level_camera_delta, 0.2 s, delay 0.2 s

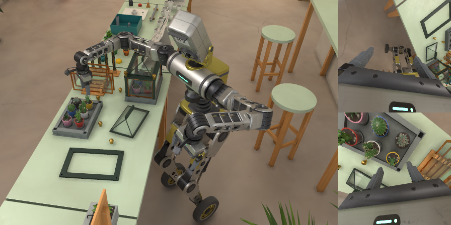R -439 1154 1504, -2 100 -1, -55 0 84, 64. L 89 933 829, -16 97 20, -59 -26 77, 110. Base. Camera 1315, 2 66 75, 100 -4 0

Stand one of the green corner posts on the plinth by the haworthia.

R461471567495564518466 L500500500 B500500500
